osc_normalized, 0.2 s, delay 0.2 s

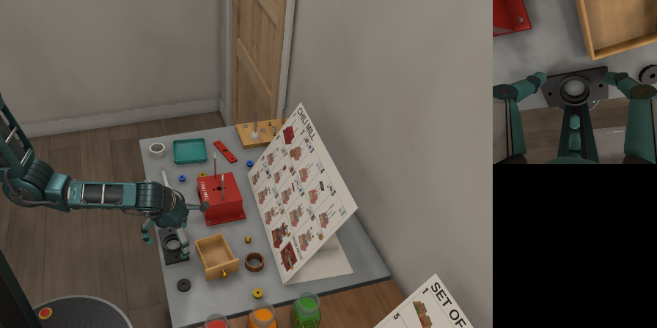R 434 2 30, 0 0 -100, -52 -85 0, 101, tips 0 -59 153, 51 29 153, -51 29 153. Base. Camera 493 -807 1025, 12 73 -67, 99 -14 3

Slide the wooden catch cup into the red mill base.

[0.000, 0.000, 0.012, 0.000, 0.000, 0.000, -0.43, 0.000, 0.000, 0.000, 0.000, 0.000, 0.000, 0.000, 0.000, 0.000, 0.000, 0.000, 0.000]
